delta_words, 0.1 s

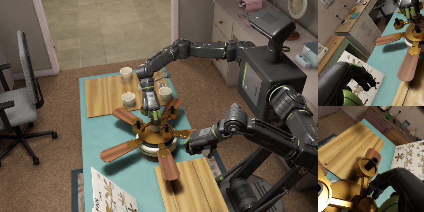R -54 1008 1161, 1 100 1, 24 0 -97, 38, tips 15 20 124, 24 73 125, 6 74 125, -9 41 66, -22 40 59. L 117 852 784, 0 100 0, 92 0 -39, 49, tips 15 -15 124, 24 -78 125, 6 -79 126, -9 -40 66, -22 -39 60. Base. Camera 1220, -2 63 78, 100 4 0

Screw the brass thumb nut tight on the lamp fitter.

R right 1 near 1 ccw 18 open 1t500499500i500500500m500500500r500500500l500500499 L near 1 tipaway 0 open 1t500501500i500500500m500499500r500500500l500500499 B500500500
